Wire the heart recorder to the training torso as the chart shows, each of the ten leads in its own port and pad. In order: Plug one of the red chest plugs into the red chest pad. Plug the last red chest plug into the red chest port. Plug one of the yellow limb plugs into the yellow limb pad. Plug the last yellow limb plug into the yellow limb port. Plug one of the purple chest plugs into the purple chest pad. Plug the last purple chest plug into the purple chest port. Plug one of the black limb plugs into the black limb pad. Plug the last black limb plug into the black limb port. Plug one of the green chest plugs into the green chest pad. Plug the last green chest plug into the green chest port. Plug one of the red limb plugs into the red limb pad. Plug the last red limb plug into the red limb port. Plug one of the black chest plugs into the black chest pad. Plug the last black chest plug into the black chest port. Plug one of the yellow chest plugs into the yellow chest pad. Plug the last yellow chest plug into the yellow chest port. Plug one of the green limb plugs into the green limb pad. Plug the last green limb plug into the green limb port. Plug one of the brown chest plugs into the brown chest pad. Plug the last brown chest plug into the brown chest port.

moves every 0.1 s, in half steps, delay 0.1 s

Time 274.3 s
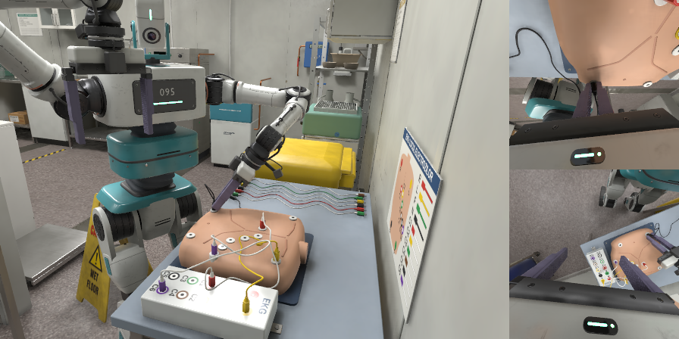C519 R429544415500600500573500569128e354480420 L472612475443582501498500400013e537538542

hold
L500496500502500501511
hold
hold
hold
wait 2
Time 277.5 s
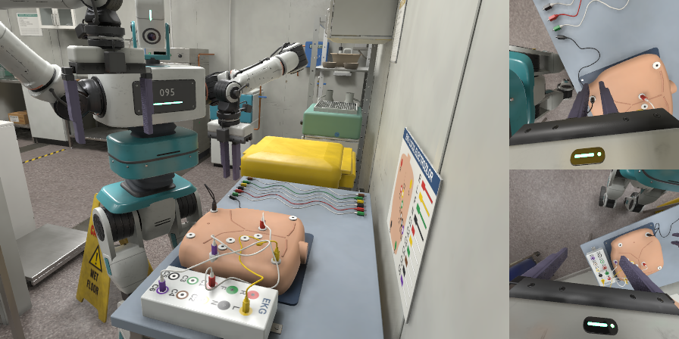C519 R429544415500600500573500569128e354480420 L484593489505599509589500454024e529503535

L508498536520468493500e494492490
L509500539521468495500e497498494
L508500540521468495500e501502498
L508500540521468495500e504504502
L510502541522468498500e504506505
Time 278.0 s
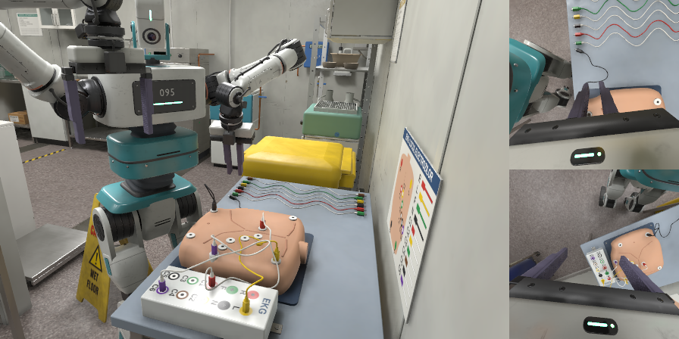C519 R429544415500600500573500569128e354480420 L486593500505595530599500483024e528501533

L510504541521468500500
L509508543520470501500
L509512543521470502500
L509514543521468502500
L508518540520468504500
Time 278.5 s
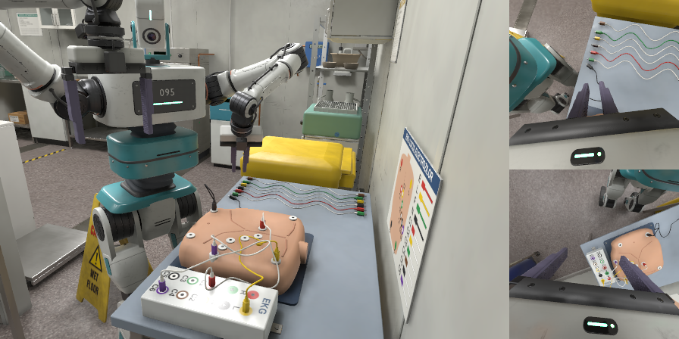C519 R429544415500600500573500569128e354480420 L488594512493587548599500514024e530504536

L507526538520468506500e522544527
L507530538520468506500e522552530
L507536533520470506500e521554529
L507540529519470508500e518560530
L506544523518468509500e514558528
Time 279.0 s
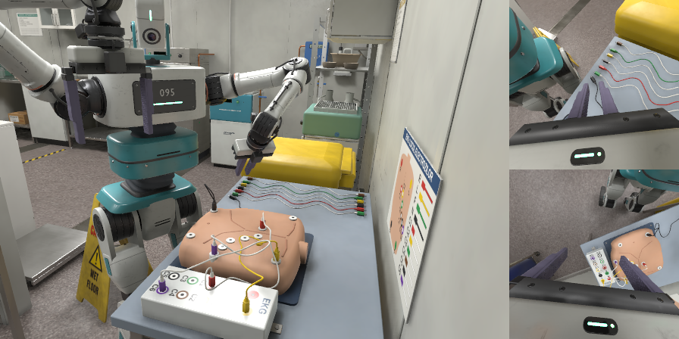C519 R429544415500600500573500569128e354480420 L490602522472576559590500543024e536516544

L504548518517468511500e512560529
L503550515517470511500e508564523
L503552511514470512500
L502552505510476510500
L501548503508482506500
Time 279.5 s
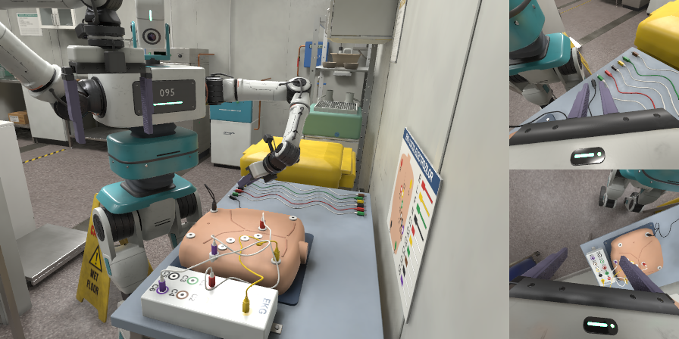C519 R429544415500600500573500569128e354480420 L491615527446562558573500568024e539533551

L499530502e499526502
L500510500500498500500
hold
hold
hold
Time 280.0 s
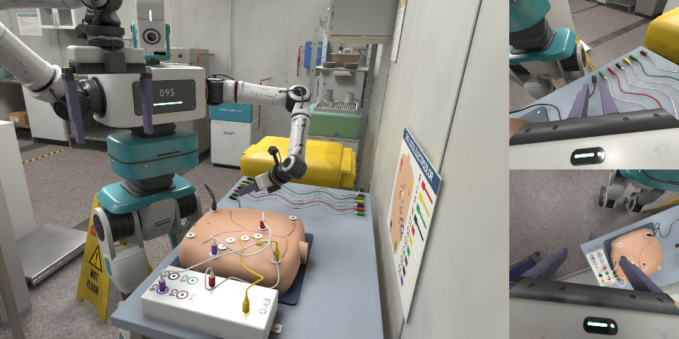C519 R429544415500600500573500569128e354480420 L491622528439557555567500574024e538539551

hold
L476504519
L454510539e500514534
L449516545e498524538
L457522538e497522530
